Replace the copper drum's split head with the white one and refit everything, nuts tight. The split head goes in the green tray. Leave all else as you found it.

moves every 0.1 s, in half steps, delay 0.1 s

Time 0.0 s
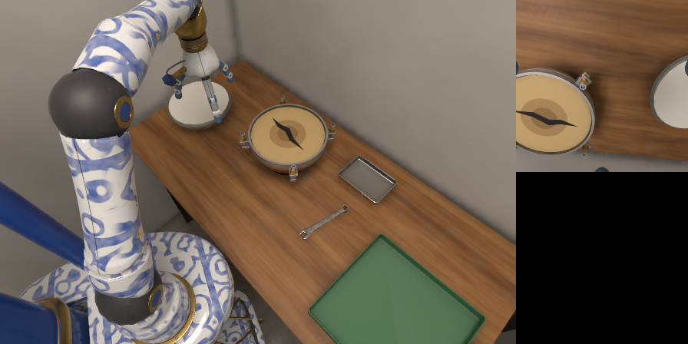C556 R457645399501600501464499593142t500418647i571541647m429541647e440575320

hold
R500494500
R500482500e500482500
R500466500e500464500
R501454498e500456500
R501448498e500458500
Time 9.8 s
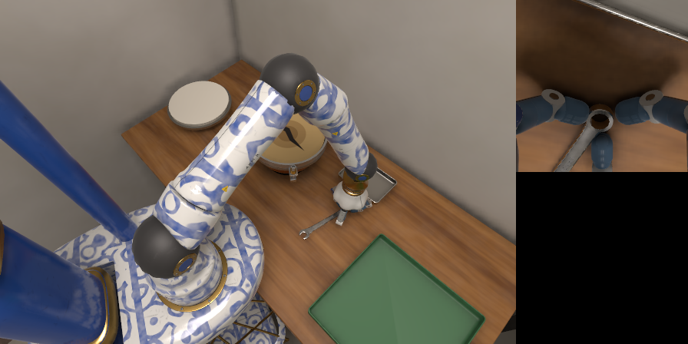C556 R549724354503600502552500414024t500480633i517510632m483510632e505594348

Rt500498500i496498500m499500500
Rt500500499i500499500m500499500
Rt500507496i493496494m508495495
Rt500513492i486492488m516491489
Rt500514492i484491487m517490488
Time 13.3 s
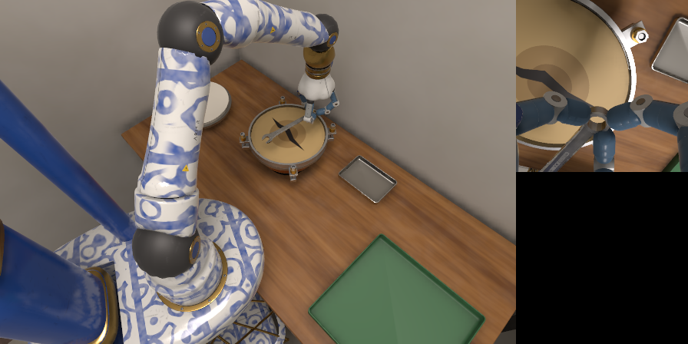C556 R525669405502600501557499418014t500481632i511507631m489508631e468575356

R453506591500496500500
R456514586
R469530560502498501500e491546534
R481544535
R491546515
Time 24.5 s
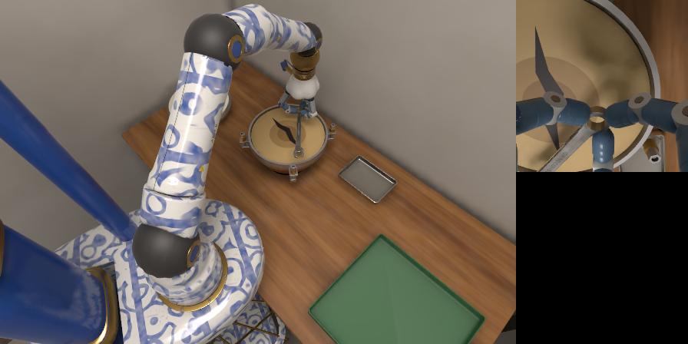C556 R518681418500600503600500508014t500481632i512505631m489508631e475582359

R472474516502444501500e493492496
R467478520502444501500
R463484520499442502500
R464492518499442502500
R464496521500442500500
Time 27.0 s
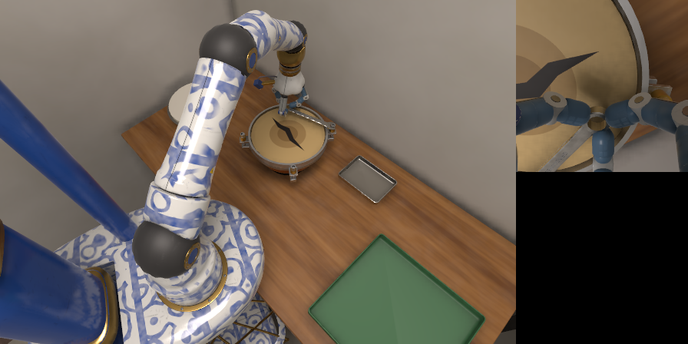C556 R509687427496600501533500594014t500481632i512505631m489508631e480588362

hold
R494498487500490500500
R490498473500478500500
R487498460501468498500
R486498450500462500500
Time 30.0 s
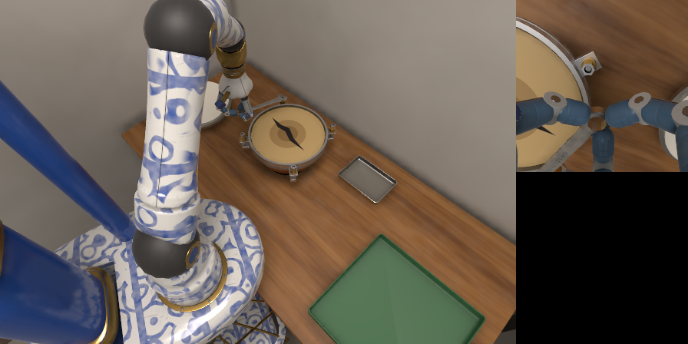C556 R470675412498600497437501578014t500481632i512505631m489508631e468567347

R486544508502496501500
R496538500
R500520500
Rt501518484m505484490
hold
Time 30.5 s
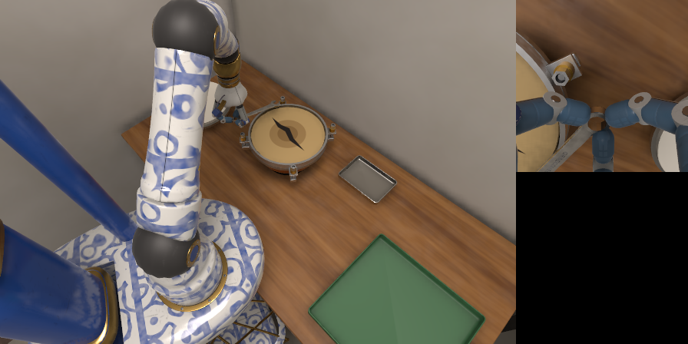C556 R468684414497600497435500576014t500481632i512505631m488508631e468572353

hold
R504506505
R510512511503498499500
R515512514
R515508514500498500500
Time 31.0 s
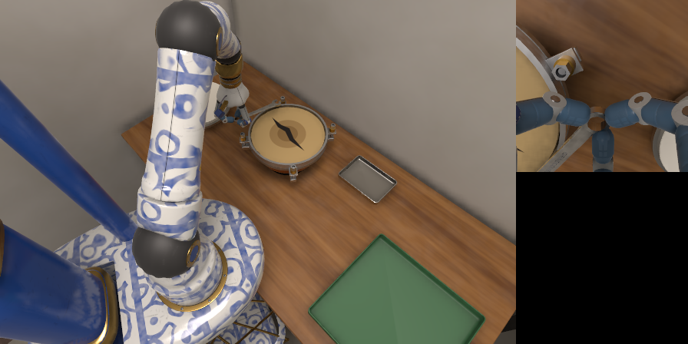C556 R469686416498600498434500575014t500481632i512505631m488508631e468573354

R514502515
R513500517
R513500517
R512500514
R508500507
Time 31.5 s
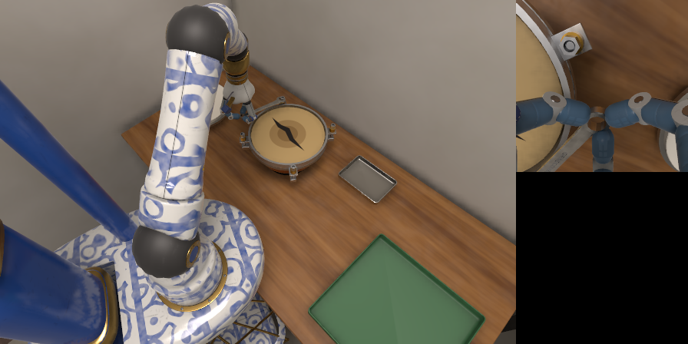C556 R473687420497600498434500575014t500481632i512505631m488508631e471577356

hold
hold
R509498489501490498500
R518498478500478500500
R527498470500470500500
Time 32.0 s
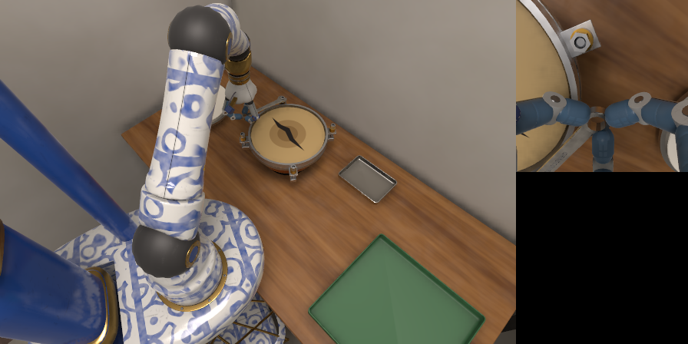C556 R475687419498600498430500571014t500481632i512505631m488508631e471577356

R539500462500462500500
R548498459500456500500
R552498463500454500500
R556498468503452499500
R558498474503454499500
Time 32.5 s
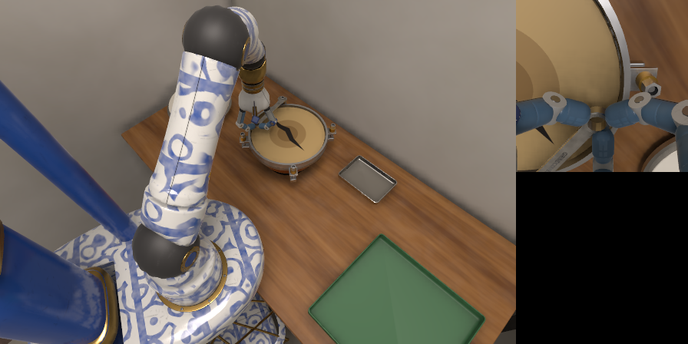C556 R485687409499600497408500539014t500481632i512505631m488508631e479574350

R553498481500460500500
R548500486500464500500
R536498494501472498500
R525498496501482498500
R512498500500490500500
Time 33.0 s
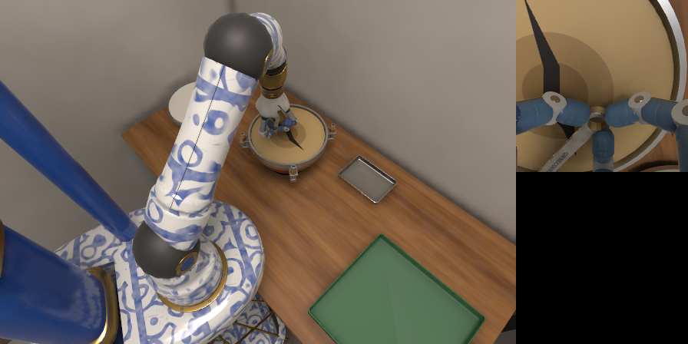C556 R498687404500600497400500506014t500481632i512504631m489508631e487574344

hold
hold
R497500489501504498500
R494498475501508498500
R495488465
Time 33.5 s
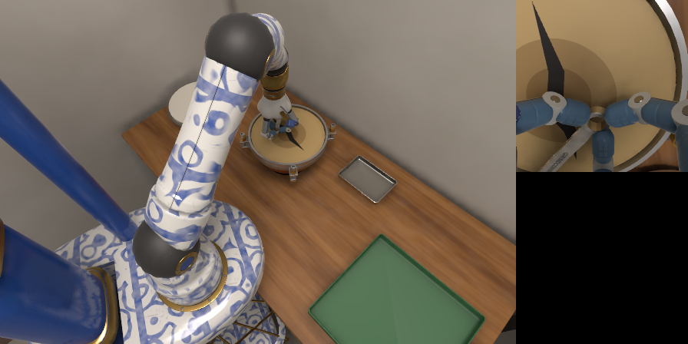C556 R498687401500600497400501507014t500481632i512504631m489508631e487572343

R500478465
R502462478
R503448490499504502500
R510452492499522502500
R521466485500542500500
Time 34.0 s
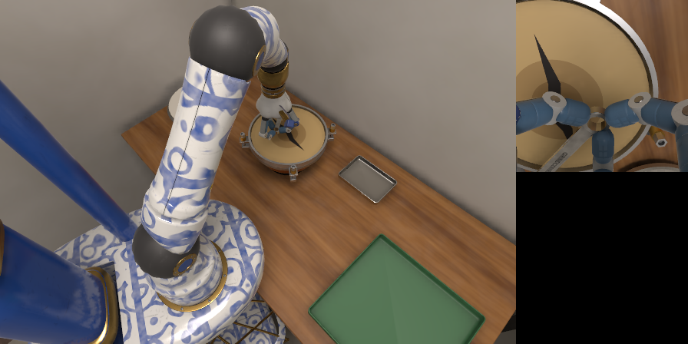C556 R498677396500600497401500515014t500481632i512504631m488508631e484566335

R529480478500554500500
R533488476500556500500
R534494474499558502500
R535498472499558502500
R536500470498558499500t501518485i489490491
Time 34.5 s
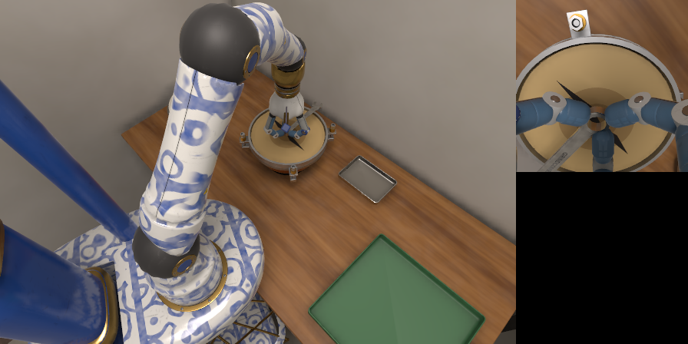C556 R507674389497600498423499564014t500481632i512504631m488508631e483563331

R535500472498558499500
R535502472500558500500
R535504472500556500500
R534504474498556499500
R534504474498556499500
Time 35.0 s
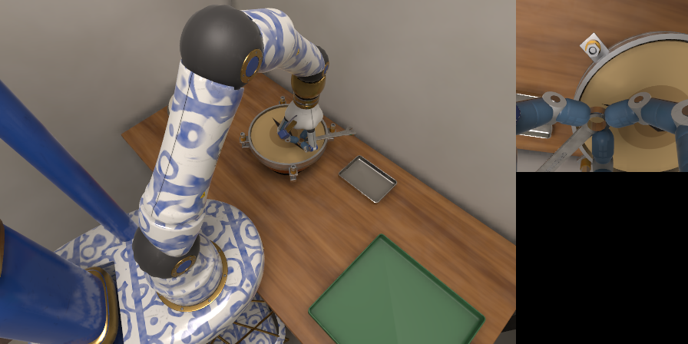C556 R516675382496600499463500593015t500481632i512505631m488508631e484563329

R535508472500558500500
R535510472501558498500e501500503
R535510472499558497500
R533510473498558499500
R533512473498558499500
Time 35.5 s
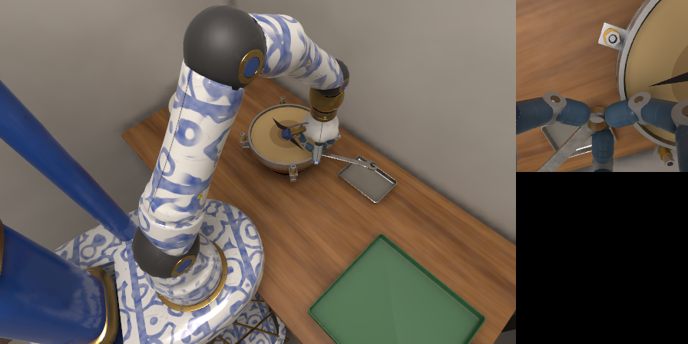C556 R525677374497600501518500598015t500481632i512505631m488508631e485563329

R534514474498558499500
R531516475500558500500
R531518475501558498500
R531520475499558497500
R530522476498558499500
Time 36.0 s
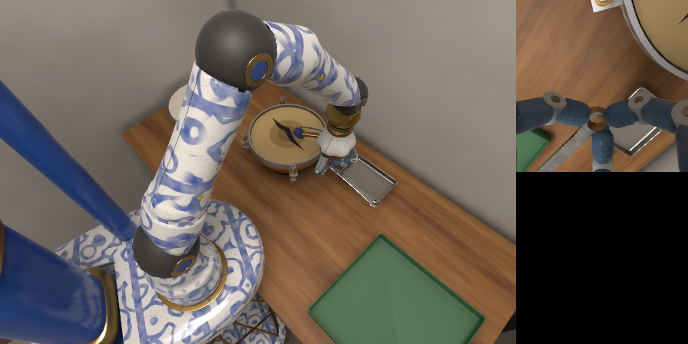C556 R535682366498600503572500569015t500481632i512505631m488508631e488565331

R529524478500556500500
R528526477500558500500
R525526478498558499500
R524530479498558499500
R523532481500558500500
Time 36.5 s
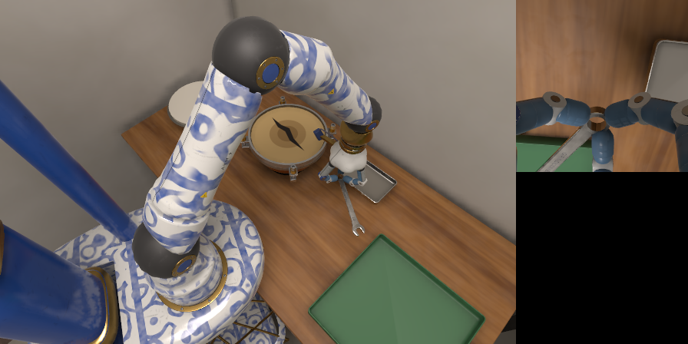C556 R542690360499600503598500520015t500481632i512505631m488508631e493570334

R522534483501556498500
R518536485499558497500
R516536489498558499500
R513538489500558500500
R512540488500556500500
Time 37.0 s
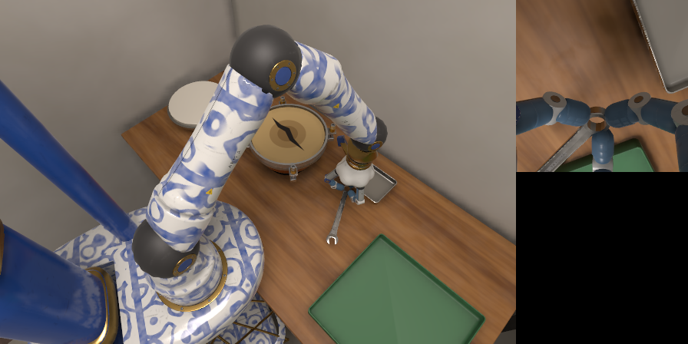C556 R548700357501600504594500465015t500481632i512505631m488508631e497576339

R508542491498556499500
R506540494498554499500
R502538497500550500500
R501534498500542500500
R500534500500526500500
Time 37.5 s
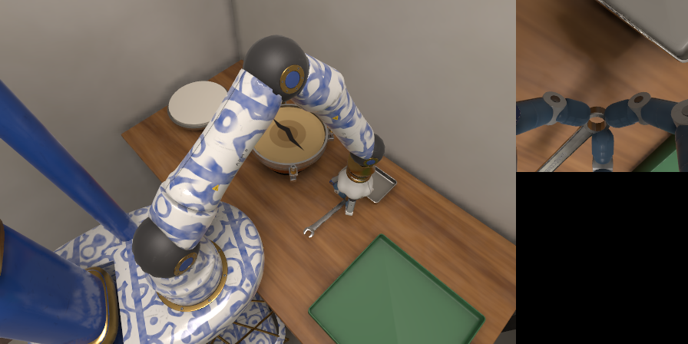C556 R549710355503600503569500427015t500481632i512505631m488508631e499583344

R500532500500512500500
R498520499
R498506499
hold
hold
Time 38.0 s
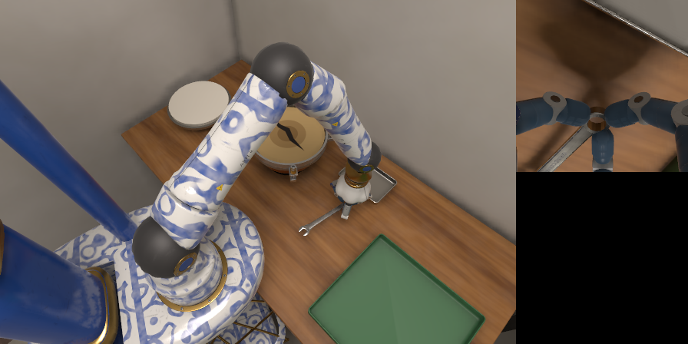C556 R549715355503600502562500422015t500481632i512505631m488508631e502588346

R500516500
R500532500500498500500
R502534501
R500530500t501515490i491492493m506490493
R500516500t500505497i497497498m502496498
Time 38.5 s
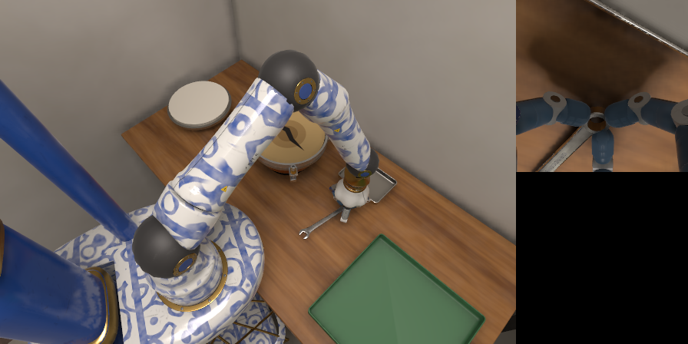C556 R549722355503600502563500422015t500481632i512505632m488508631e505592347

Rt500499500i500500499m499500500
Rt500498500i501501500
Ri502501499m498501500
Rt500498499i502501499m498501500
Rt500495500i506504500m494503501
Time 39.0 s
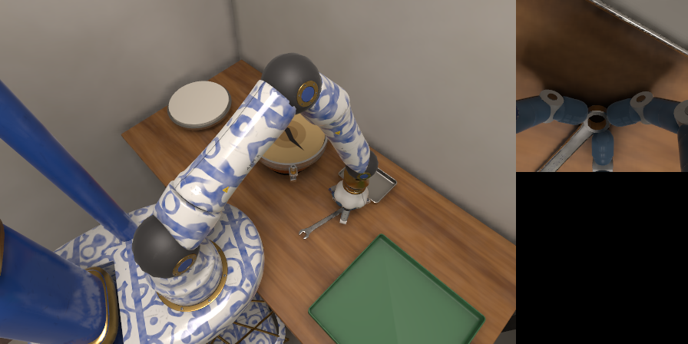C556 R550723355503600502563500422019t500479632i514506632m487508631e505593347

Rt500496500i506505501m493503501
Rt500500501m495502501
hold
hold
Ri500501500
Ri500501500
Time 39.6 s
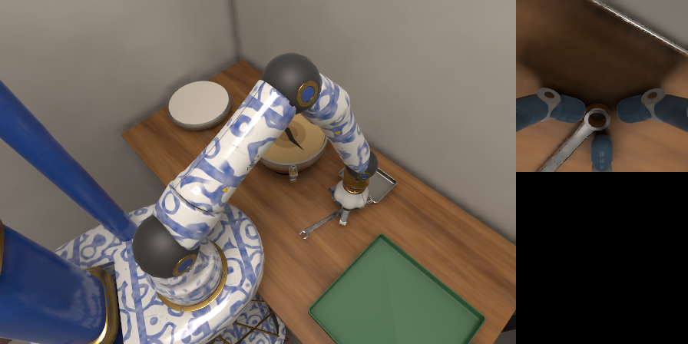C556 R550723355503600502563500422029t500477633i520511632m480511632e505593347

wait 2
R498468499500508500500
R497436501499518502500t500503500i498499500m502499501e462462505
R491414504499532502500t500502499i498499499m502499499e443452510
R484402507499546502500t500507497i491495495m509495495
R474398512496552502500t500500499i499499499m502499499
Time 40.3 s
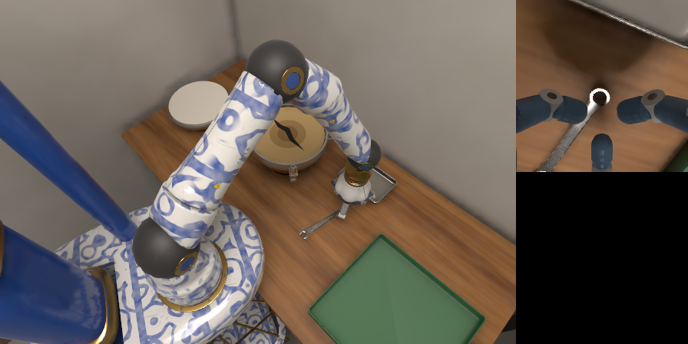C556 R548711355503600502551500414027t500479632i519511632m481511632e498585348

R459402518496554502500t500505497i493496496m508496496
R445414526496552502500t500499502i502501503m498501503
R433426530496552502500t500502500i497498500m502498500
R421440535496554502500t500498502i503502503m496502503
R413454537498554503500
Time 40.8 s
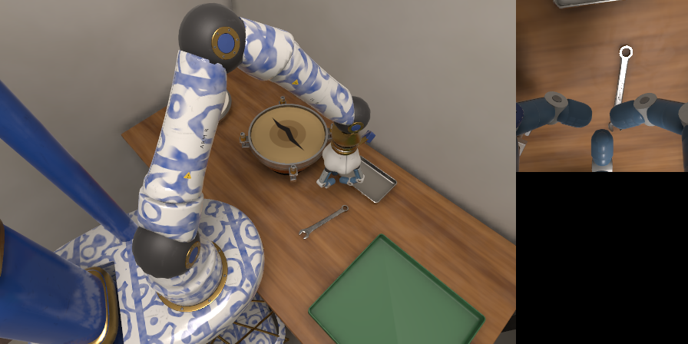C556 R536686361502600501504501400017t500482631i514508631m486508631e475571348

R409472539499552502500
R409488539499550502500
R429506530499540502500
R455520520499526502500
R480518509499514502500
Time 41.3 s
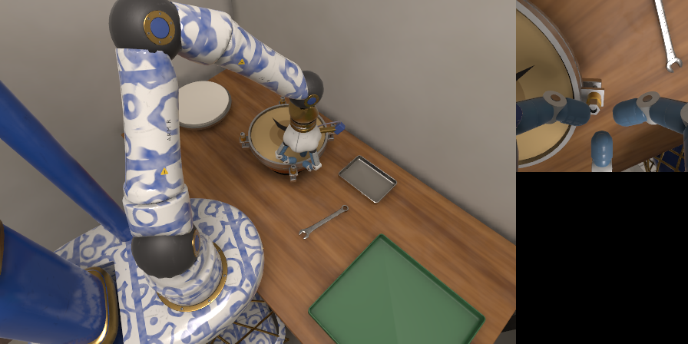C556 R512681371501600501456501410021t500481632i516509632m484509632e454567349

hold
hold
hold
R497520501499496502500
R496538500499494502500t500503500i498499500m502499500
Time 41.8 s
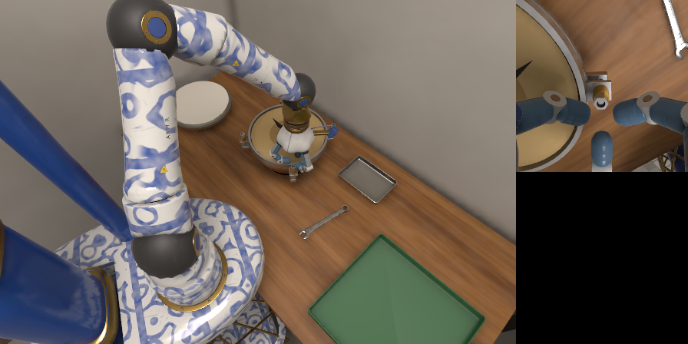C556 R511683372500600500453500412021t500481632i516509632m484509632e454568350

R498538499500496500500t500505500i496498500m504498500
R498530499
R500516500t500504500i496497500m504498500
R500504500t500504500i496497500m504498500
Ri496497500m504498500
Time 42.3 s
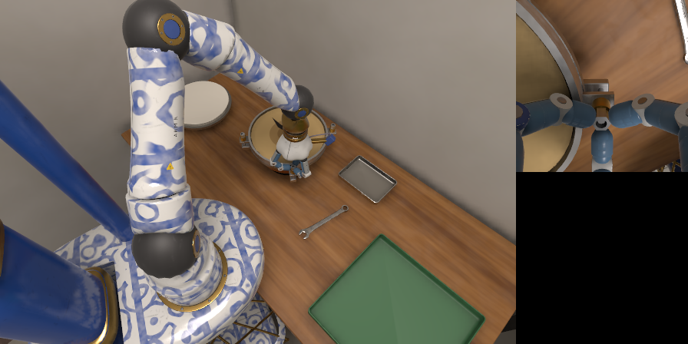C556 R510691372500600500455499411011t500486632i512507633m488507632e457571354

Rt500500499i499499499m501499499
R500500500500492500500t500502498i496498497m504498497
R500500500502450501500t500504496i494497494m506496494
R500500500502406501500i493496495
R500498500502388501500m506497496
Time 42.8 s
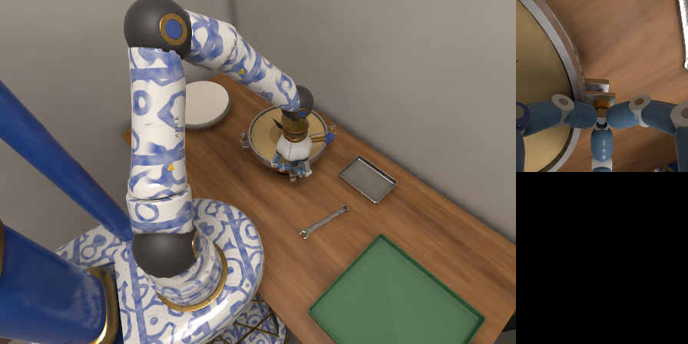C556 R510691372500600500471500404009t500487632i511506632m489506632e459570353

R500498500502382501500t500504498i494496496
R500498500502384501500
R500498500502384501500e526490480
R500498500502384501500
R500498500502384501500
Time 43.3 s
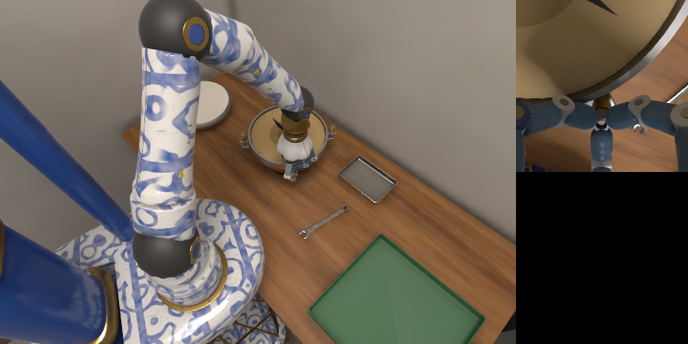C556 R510691372500600500579500439008t500487631i510506632m489506632e468566345

R500498500502384501500
R500498500502384501500
R500498500501384503500
R500498500500386500500
R500498500502384501500
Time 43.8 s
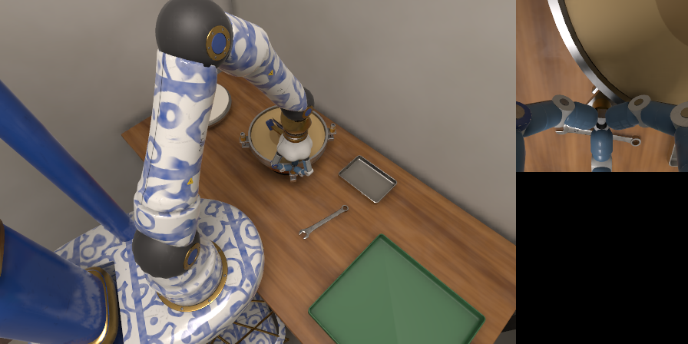C556 R510691372500600500590500544008t500487632i510506632m489506632e476564339

R500498500502384501500
R500498500502384501500
R500498500502384501500
R502498501502384501500
R502496501502384501500
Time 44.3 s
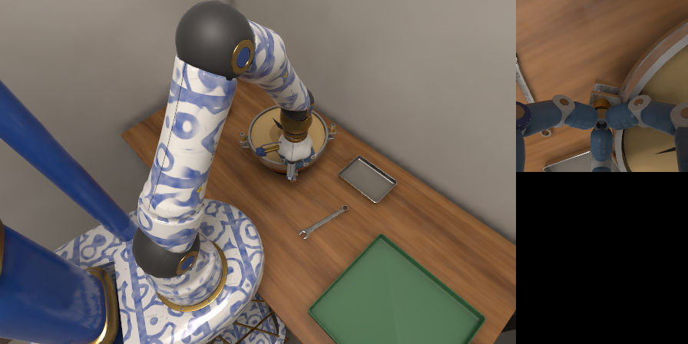C556 R510691372500600500511500599008t500487632i510506632m489506632e482564334

R502496501502384501500e522502483
R502498501502384501500
R502498501503386499500
R502496501503392499500t500503498i495497496m504498497
R502496501500416500500t500501499i498499499m501499499
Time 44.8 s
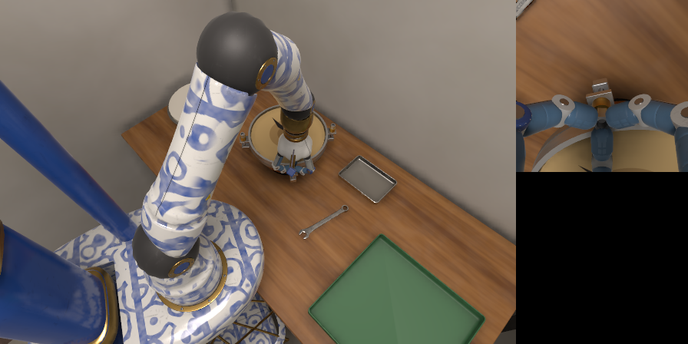C556 R510691372500600500411500545009t500487632i511506633m490506632e490565327

R502498501500444500500t500499500i501500500m499500500
R502498501502472501500t500498500
Rt500497500i501500499m498501500
R500500500500500500500t500497500i501500499m497502500
R500500500i502500499
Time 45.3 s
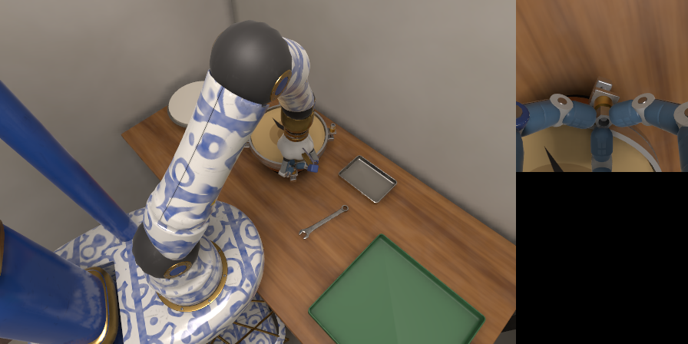C556 R510691372500600500400499509013t500485632i513508633m488507632e492566325

R500500500500508500500
R501500498500550500500
R499500497498594499500
R498500499497614501500i500501500m499500500
R500500500497616501500
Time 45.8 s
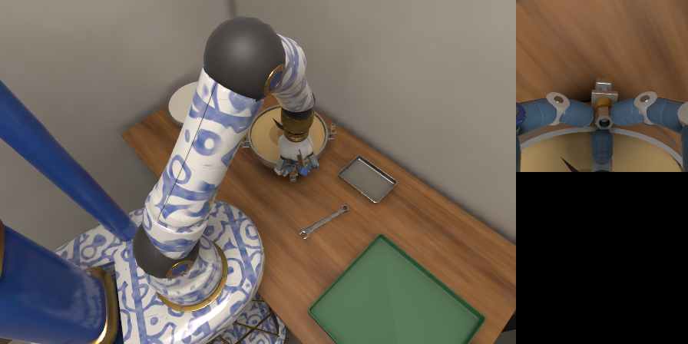C556 R510691372500600500417500555017t500483632i515508633m486508632e488565329

R500502500498616499500t500499501
R498502499498616499500
R500500500498616499500
R500500500498616499500m500501500
R500500500498616499500
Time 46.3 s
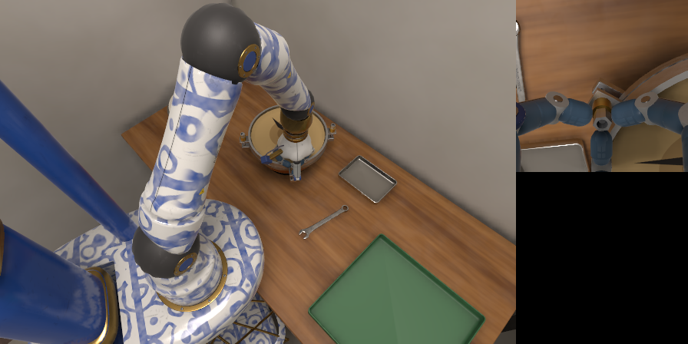C556 R510691372500600500503500600018t500483633i515509633m485508632e482564333

R500500500498616499500
R500500500500616500500e470502524
R500500500500616500500
R500500500498618499500
R500500500498616499500
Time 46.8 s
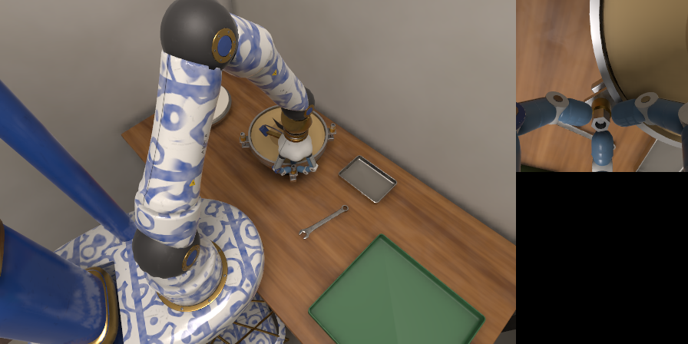C556 R510691373500600500591500541018t500482633i515509633m485509632e475565340

R498500499498616499500
R498500499498618499500
R500500500499616497500
R500500500499616497500
R501500498498618499500
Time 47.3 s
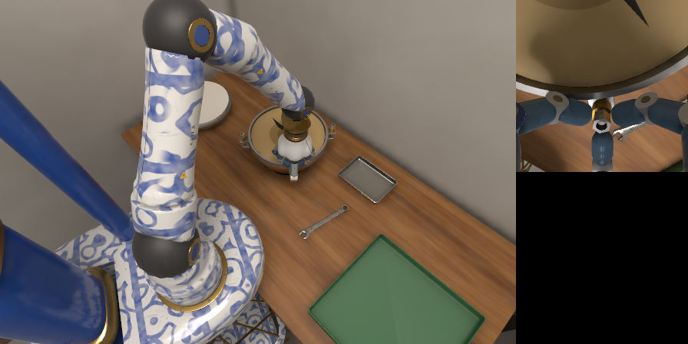C556 R510691373500600500569500428018t500482633i515509633m485509632e466567347

R501500498498618499500
R500500500498616499500
R500500500499614497500t500503500i498498500m502499501
R500500500499598497500t500505500i496497500m504497501e467518524
R498500499498578499500t500505500i496497500m504497500
